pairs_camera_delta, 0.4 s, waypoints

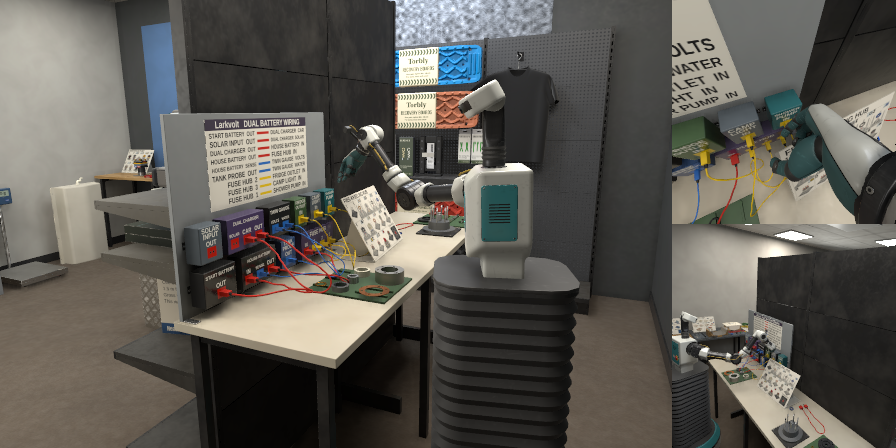R 25 -186 2043, -37 92 -15, -36 1 93, 23, tips 15 20 124, 15 74 126, 6 43 74, -10 40 66, -21 39 59. Base. Camera 1453, -2 -98 -21

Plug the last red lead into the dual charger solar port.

position x=-1 y=+0 z=-1 rotation rx=+0.0 ry=+0.0 rz=+0.0 grip=+1 thumb thumb_x=+0 thumb_y=+0 thumb_z=+0 index index_x=+0 index_y=+0 index_z=+0 middle middle_x=+0 middle_y=+0 middle_z=+0 ring ring_x=+0 ring_y=+0 ring_z=+0 little little_x=+0 little_y=+0 little_z=+0 | base forward=-24 left=-85 turn_left=+0.1
